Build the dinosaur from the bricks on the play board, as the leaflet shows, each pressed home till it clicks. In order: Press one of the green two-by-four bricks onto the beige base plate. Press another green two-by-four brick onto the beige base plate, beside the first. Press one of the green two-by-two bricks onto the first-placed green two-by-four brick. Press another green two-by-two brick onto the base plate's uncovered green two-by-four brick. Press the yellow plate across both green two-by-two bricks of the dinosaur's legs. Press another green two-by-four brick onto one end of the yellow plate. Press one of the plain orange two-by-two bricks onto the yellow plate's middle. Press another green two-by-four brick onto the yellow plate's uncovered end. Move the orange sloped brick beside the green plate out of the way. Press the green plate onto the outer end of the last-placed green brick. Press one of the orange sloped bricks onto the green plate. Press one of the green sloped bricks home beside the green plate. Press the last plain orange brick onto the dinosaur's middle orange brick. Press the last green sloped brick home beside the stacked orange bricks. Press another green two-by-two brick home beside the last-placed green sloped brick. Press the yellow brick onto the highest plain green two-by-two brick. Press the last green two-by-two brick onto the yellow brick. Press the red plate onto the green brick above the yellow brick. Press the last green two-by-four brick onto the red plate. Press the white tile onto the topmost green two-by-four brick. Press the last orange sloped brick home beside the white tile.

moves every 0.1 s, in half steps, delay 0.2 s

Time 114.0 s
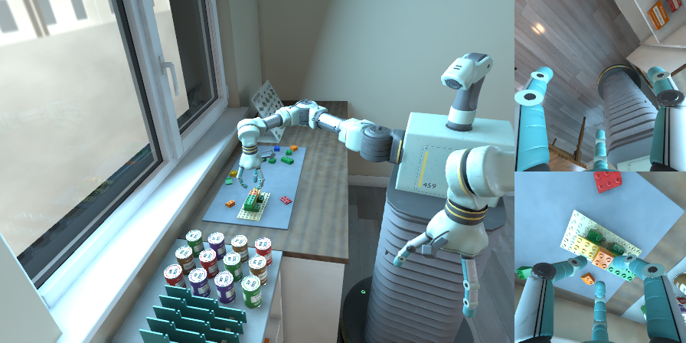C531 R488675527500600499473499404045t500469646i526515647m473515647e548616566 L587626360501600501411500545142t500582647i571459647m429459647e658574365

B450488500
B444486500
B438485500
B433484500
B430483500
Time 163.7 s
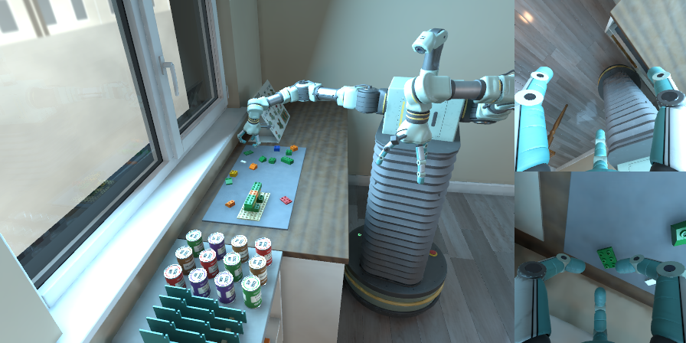C531 R482687649481595524461515409048t500468633i527516633m472516632e559622658 L612625463501600500411500545142t500582647i571459647m429459647e682574467

R509368502483530499500
R512384504474550494500
R515418504465566492500
R516466505463576488500
R516516505465578487500
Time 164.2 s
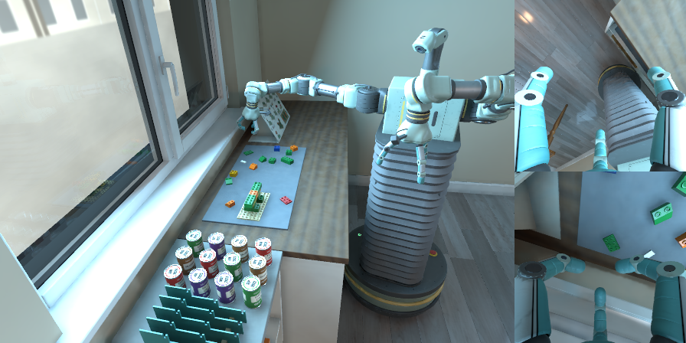C531 R483667650486597519447508416048t500468633i527516633m472516632e560614659 L612625462501600500411500545142t500582647i571459647m429459647e682574467

R515562504470566486500
R512598502479550488500e487562484
R509618502486532491500
R506626502
R504614501
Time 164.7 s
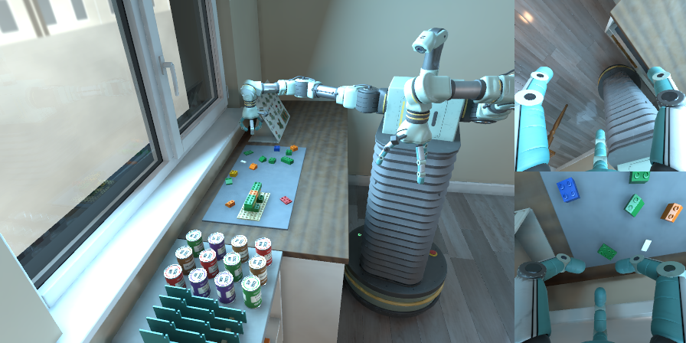C531 R486674650499600502416500445048t500468633i527516633m472516632e557617656 L612625463501600500411500545142t500582647i571459647m429459647e682574467

R503590500
R503558500
R504530501
hold
R504502501
